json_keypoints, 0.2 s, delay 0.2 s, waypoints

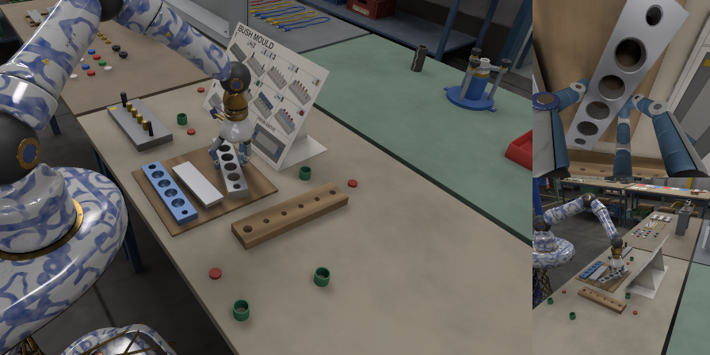R 565 5 32, 2 0 -100, 85 -53 2, 30, tips 0 -55 146, 5 7 144, -2 6 145. Base. Camera -30 -622 707, 58 50 -64, 68 -73 3
{"arm": {"points": [562.3, 5.0, 151.8, 543.2, 18.4, 31.4, 586.1, -8.2, 32.2], "thumb": [0.0, -54.8, 146.3], "index": [4.8, 6.6, 144.0], "middle": [-2.3, 6.4, 145.4]}, "base": [0.0, 0.0, 0.000]}

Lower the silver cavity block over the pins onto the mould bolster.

{"arm": {"points": [563.3, 4.5, 169.9, 538.8, 20.2, 49.8, 589.0, -10.9, 50.0], "thumb": [0.0, -11.3, 134.3], "index": [-29.1, -16.8, 106.5], "middle": [32.8, -19.1, 103.7]}, "base": [-0.9, -0.4, 0.000]}
